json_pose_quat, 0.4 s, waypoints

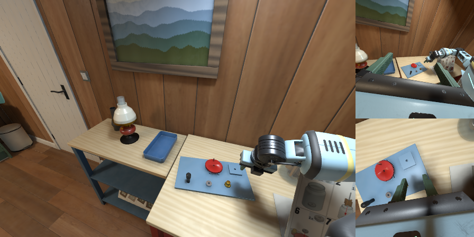R 412 -421 972, 35 -20 -91, -58 -81 -4, 40. L 367 201 1364, 45 -88 -14, -89 -46 2, 110. Base. Camera 124 -24 1449, 83 -23 -51, -27 -96 0
{"right": {"position": [0.412, -0.421, 0.972], "rotation": [0.042, 0.931, -0.303, 0.202], "gripper": 0.040}, "left": {"position": [0.367, 0.201, 1.364], "rotation": [0.346, 0.650, -0.387, 0.555], "gripper": 0.110}, "base": [0.000, 0.000, 0.000]}

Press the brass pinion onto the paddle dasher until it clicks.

{"right": {"position": [0.416, -0.369, 0.932], "rotation": [0.034, 0.957, -0.162, 0.237]}, "left": {"position": [0.367, 0.202, 1.364], "rotation": [0.349, 0.651, -0.384, 0.554]}}
